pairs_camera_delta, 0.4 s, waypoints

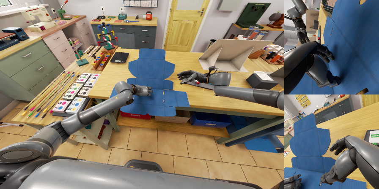R 273 -108 665, -88 32 36, 6 -67 74, 73, tips 17 3 124, 28 93 125, 6 91 124, -17 92 121. L 16 -8 710, 11 4 99, -99 1 11, 52, tips 16 -12 124, 26 -79 125, 6 -81 125, -16 -81 121. Base. Head 7 50. Camera 561, 0 -64 -77

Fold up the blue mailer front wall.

R: position x=-7 y=+34 z=-24 rotation rx=+9.1 ry=+2.5 rz=-20.7 grip=-1 thumb thumb_x=+0 thumb_y=+0 thumb_z=+0 index index_x=+0 index_y=-1 index_z=+0 middle middle_x=+0 middle_y=+0 middle_z=+0 ring ring_x=+0 ring_y=+0 ring_z=+0 | L: position x=-3 y=+9 z=+12 rotation rx=-9.3 ry=-2.0 rz=+0.6 grip=+1 thumb thumb_x=+8 thumb_y=+3 thumb_z=+0 index index_x=+0 index_y=-1 index_z=+0 middle middle_x=+0 middle_y=+0 middle_z=+0 ring ring_x=+0 ring_y=+0 ring_z=+0 | base forward=+0 left=+0 turn_left=-0.1
